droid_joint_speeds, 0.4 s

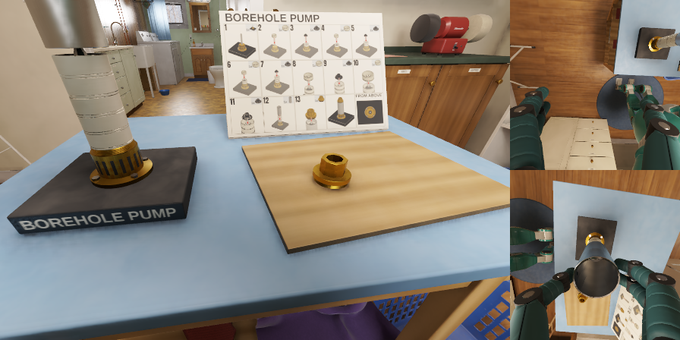R joints 139 12 -79 45 112 -99 54, 496 149 316, 1 1 -100, 98 18 1, 52, tips 0 -34 145, 12 35 146, -12 35 146. L joints 34 138 0 68 -47 115 -96, 342 508 493, 0 0 -100, 0 -100 0, 126, tips 0 75 145, 12 -74 147, -12 -74 147. Torso joints 415. Base. Head -8 31. Camera 190 -12 208, 85 -11 -52, -13 -99 0

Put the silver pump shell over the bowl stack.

[-0.08, 0.02, 0.07, 0.09, -0.09, 0.01, -1.45, 0.71, 0.000, 0.000, 0.000, 0.000, 0.000, 0.000, 0.000, 0.000, 0.000, 0.00, 0.00, 0.00, 0.00, 0.00, 0.00, 0.00, 0.00, 0.000, 0.000, 0.000, 0.000, 0.000, 0.000, 0.000, 0.000, 0.000, 0.000, 0.000, 0.000, 0.000, 0.00, 0.00]
